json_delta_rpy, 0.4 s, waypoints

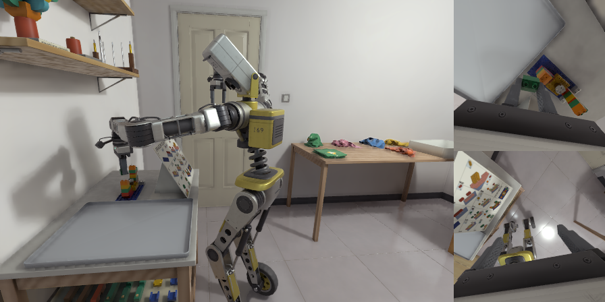R 345 -205 466, 0 0 -100, 0 -100 0, 110. L 442 400 168, -1 0 -100, 93 -37 0, 31. Base. Camera -447 936 503, 52 -82 -25, -84 -54 1

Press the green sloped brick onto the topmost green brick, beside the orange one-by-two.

{"right": {"position": {"x": -0.3, "y": 0.6, "z": 0.4}}, "left": {"position": {"x": 70.8, "y": -73.4, "z": 0.0}, "rotation": {"roll": 0.5, "pitch": -0.2, "yaw": 29.7}, "grip": 0.00}}
